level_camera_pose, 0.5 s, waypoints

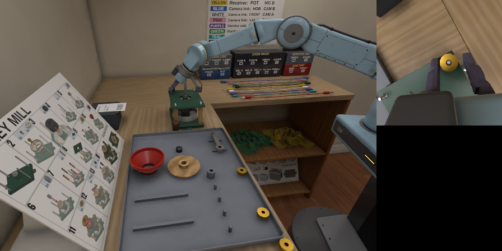R -71 331 887, -61 79 11, 17 0 98, 37. Camera 451, 0 50 86, 100 0 0
R482583472439579511517500598037

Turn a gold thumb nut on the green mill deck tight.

R484583472442578478465500594024
